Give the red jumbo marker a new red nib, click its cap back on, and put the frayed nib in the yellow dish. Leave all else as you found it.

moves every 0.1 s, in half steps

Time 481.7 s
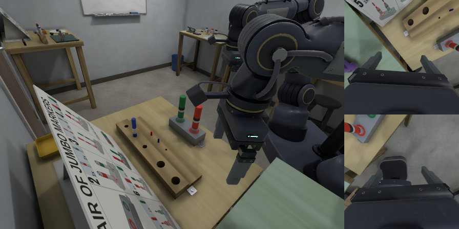C538 R560573407500600500501500600110e631507439 L532572309500600500501500600110e609513295

R502498500 L502498500
B501497503
B504490511
B508481523
B513471534
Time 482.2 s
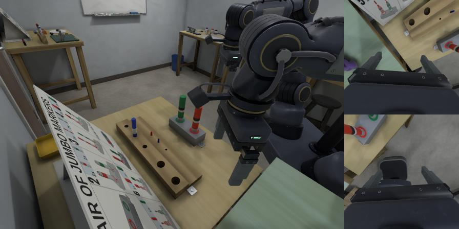C538 R556573407500600500496500600110e627507442 L533572309500600500496500600110e610514298

B517462545
B521454554
R502500502 B524448562
B527443569
B529439574
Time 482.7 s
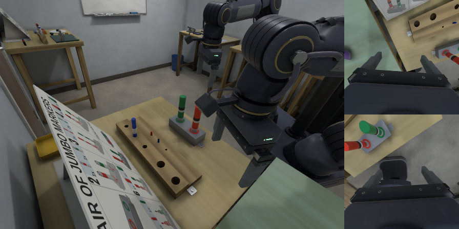C538 R536573409500600500475500597110e600507457 L534572308500600500475500597110e612514312

B530437577
B530436577
B530438574
B528441571
B526446566
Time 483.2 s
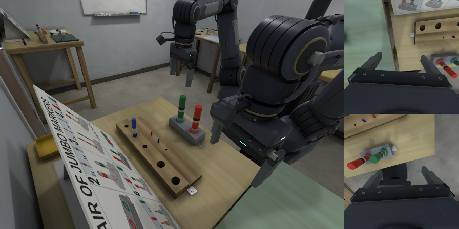C538 R511573405500600500450500587110e560507468 L537572307500600500450500587110e611514332

B524449562
B519457551
B515465542
B512473532
B507483520
